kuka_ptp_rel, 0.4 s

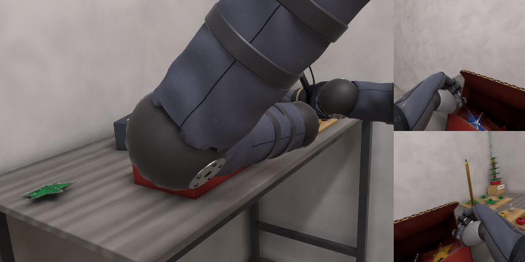R joints -4 14 -25 105 -49 -36 113, 558 -141 909, 74 41 -54, 64 -68 36, 5, tips 18 38 124, 20 64 127, 4 51 123, -12 48 121, -27 53 109. L joints 39 21 -90 98 -37 -95 153, 539 49 908, 80 -27 -53, -50 -79 -36, 5, tips 19 -40 124, 21 -66 127, 4 -54 125, -12 -50 120, -28 -53 109. Torso joints 775. Base. Camera -12 593 1148, 66 -69 -28, -73 -68 -6

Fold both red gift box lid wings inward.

R: PTP_REL {A1 -0.12, A2 -0.10, A3 0.09, A4 0.10, A5 -0.04, A6 0.07, A7 -0.12}
R: GRIP(29.4)
R: SET_thumb({thumb_x -1.1, thumb_y -10.3, thumb_z 0.1})
R: SET_index({index_x -0.3, index_y 8.9, index_z -0.7})
R: SET_middle({middle_x 0.0, middle_y 15.4, middle_z 2.1})
R: SET_ring({ring_x -0.1, ring_y 18.7, ring_z 0.2})
R: SET_little({little_x 0.0, little_y 12.8, little_z -0.1})
L: PTP_REL {A1 0.01, A2 0.12, A3 0.04, A4 0.23, A5 -0.02, A6 -0.06, A7 -0.08}
L: GRIP(31.3)
L: SET_thumb({thumb_x -2.8, thumb_y 12.7, thumb_z 0.0})
L: SET_index({index_x -0.3, index_y -10.1, index_z -1.8})
L: SET_middle({middle_x 0.0, middle_y -12.8, middle_z -0.3})
L: SET_ring({ring_x -0.1, ring_y -16.0, ring_z 1.2})
L: SET_little({little_x -0.2, little_y -11.9, little_z 0.1})
